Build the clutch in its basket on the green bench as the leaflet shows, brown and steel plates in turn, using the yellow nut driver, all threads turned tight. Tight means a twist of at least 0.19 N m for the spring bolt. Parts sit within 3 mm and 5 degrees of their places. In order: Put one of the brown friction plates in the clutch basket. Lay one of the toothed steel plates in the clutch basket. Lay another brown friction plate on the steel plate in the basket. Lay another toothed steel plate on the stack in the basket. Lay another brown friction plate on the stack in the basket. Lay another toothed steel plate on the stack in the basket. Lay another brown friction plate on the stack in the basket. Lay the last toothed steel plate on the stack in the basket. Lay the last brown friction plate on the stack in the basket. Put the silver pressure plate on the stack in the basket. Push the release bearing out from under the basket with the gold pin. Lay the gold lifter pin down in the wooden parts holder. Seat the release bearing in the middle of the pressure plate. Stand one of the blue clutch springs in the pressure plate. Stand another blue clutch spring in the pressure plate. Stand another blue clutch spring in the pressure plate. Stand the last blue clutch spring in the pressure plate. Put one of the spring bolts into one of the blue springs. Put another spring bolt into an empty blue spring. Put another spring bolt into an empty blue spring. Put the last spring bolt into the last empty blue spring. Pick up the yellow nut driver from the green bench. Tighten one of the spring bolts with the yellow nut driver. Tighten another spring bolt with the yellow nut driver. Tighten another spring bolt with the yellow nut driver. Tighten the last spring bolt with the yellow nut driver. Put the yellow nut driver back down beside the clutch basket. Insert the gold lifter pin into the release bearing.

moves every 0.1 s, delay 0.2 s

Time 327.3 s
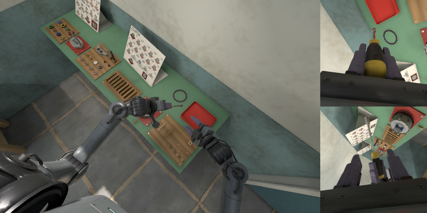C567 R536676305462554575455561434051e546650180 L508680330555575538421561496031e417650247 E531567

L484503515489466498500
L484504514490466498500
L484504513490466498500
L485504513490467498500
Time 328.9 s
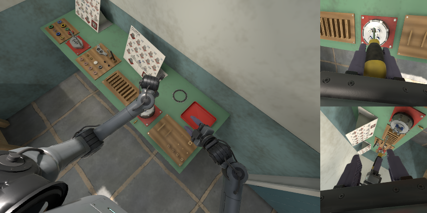C567 R536676305462554575455561434051e546650180 L483688350490597522570522432031e430644275 E531567

L492503508494466493500
L493504508494467493500
L495506508495470493500e517493511
L496508506496475495500e518493510
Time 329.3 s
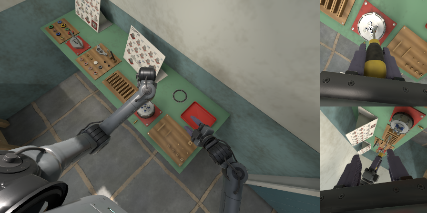C567 R536677305462554575455561434051e546650180 L479689353494600507596508474031e437643278 E531567

L497512505497483497500e517495504
L498517503498492498500e519497500
L500517500499497499500e517499497
L500513500e512499496
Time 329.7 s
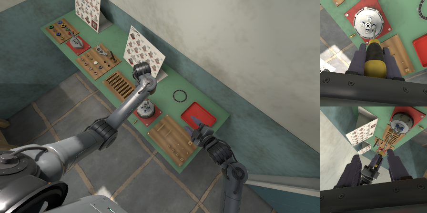C567 R536677305462554575455561434051e546651180 L478694356500600500600500507031e446641281 E531567

L499508500
hold
hold
hold
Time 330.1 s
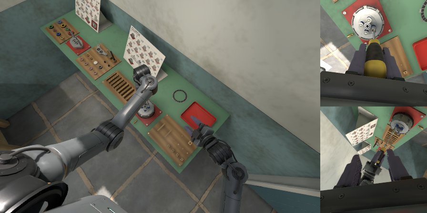C567 R536677305462554575455561434051e546650180 L478699355500600499600500508031e449640279 E531567

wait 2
L500500500
L500501500
hold
L499502500
L499503500
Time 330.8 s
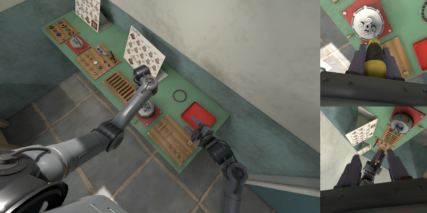C567 R536677305462554575455561434051e546650180 L478700355500600499600500508031e449640279 E531567

L500503500
L501503500
L500504500
L500505500
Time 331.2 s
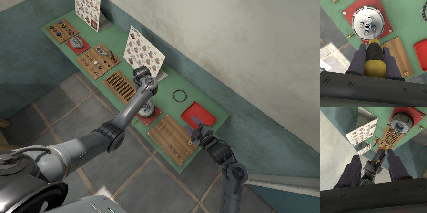C567 R536677305462554575455561434051e546650180 L478701355500600499600500508031e450640279 E531567

L500504500
L500503500e506498501
L500502500e507498502
hold
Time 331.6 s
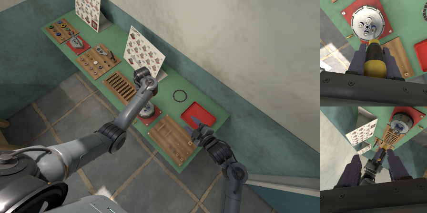C567 R536677305462554575455561434051e546650180 L478703355500600499600500508031e452640278 E531567

L500500500
hold
L500500500
hold
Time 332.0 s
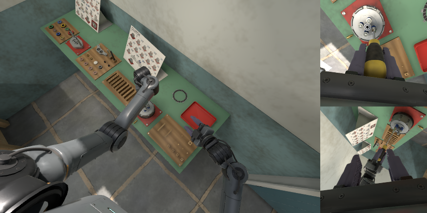C567 R536677305462554575455561434051e546650180 L478703355500600499600500508031e453639279 E531567

hold
hold
L500500500501512500500
L499500501501526500500
L500500501500541500500
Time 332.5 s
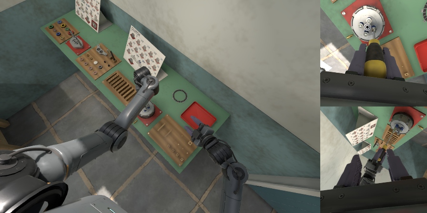C567 R536676305462554575455561434051e546650180 L478703355500600500600500501031e452640278 E531567

L500500501500552501500
L500500500501556501500
L500500500501557501500
L500500500500557501500
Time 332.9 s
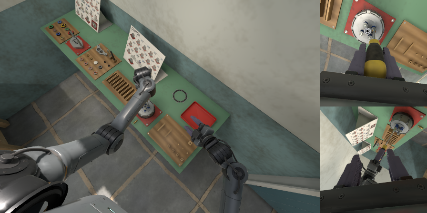C567 R536676305462554575455561434051e546650180 L478703355500600500575500434031e448642275 E531567

L500500501500557501500
L500500500500557501500
L500499500500556501500
L500499500500557501500
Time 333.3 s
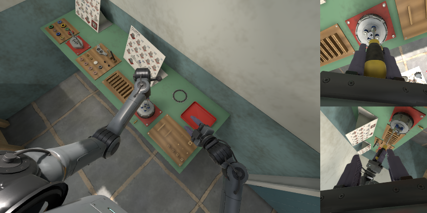C567 R536676305462554575455561434051e546650180 L478703355500600500498500400031e445644273 E531567

L500499500500557501500
L499499500500557501500
L499499500500557501500
L499499500500556501500
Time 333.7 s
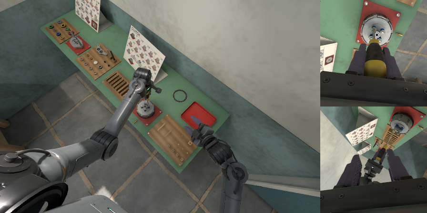C567 R536676305462554575455561434051e546650180 L478703355500600501422500437031e443645271 E531567

L500499500500556501500
L500499500501557501500e497497508
L499499500501557501500
L499499501500557501500
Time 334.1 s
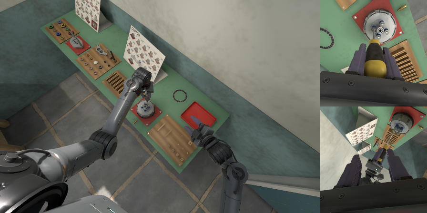C567 R536676305462554575455561434051e546650180 L478703355500600501402500519031e442644273 E531567

L500499501500557501500
L499499500501556501500
L499499500501557501500
L499499501501557501500
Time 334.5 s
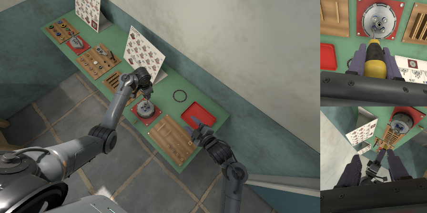C567 R536677305462554575455561434051e546650180 L478703355501600501451500587031e442642278 E531567

L499500501500557501500
L499500501501557501500e495494511
L499499501501557501500e498498504
L500499501501556501500e499500501
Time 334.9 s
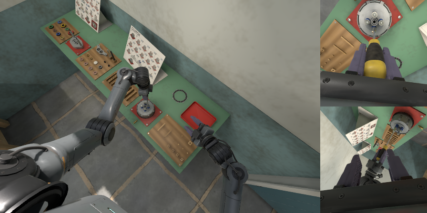C567 R536676305462553575455561434051e546650180 L477703355501600500536500593031e440639284 E531567

L500499501500557501500e500499501
L500499501500557501500e500499501
L499499501500554500500e500500501
L499499501500543500500e501501500
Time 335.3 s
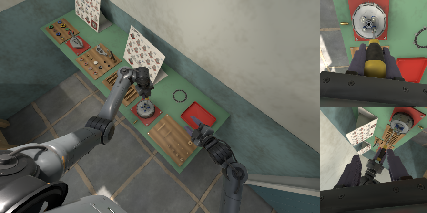C567 R536677305462554575455561434051e546650180 L478703355500600500594500534031e440639285 E531567

L500499501500529501500
L500499501500515501500
hold
hold
